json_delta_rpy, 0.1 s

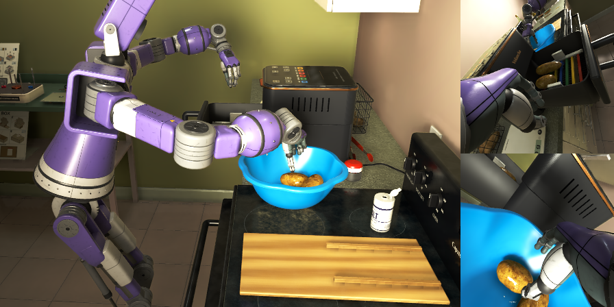R 595 -149 109, 22 13 -97, 41 89 21, 72, tips 15 3 125, 24 91 126, 6 90 125, -10 41 66. L 481 422 206, 10 -7 -99, -29 95 -9, 17, tips 15 -31 124, 24 -63 125, 7 -63 125, -10 -40 66. Base. Camera 208 -1348 693, 14 90 -41, 99 -15 0

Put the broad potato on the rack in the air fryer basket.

{"right": {"position": {"x": 0.4, "y": -1.3, "z": -7.2}}}
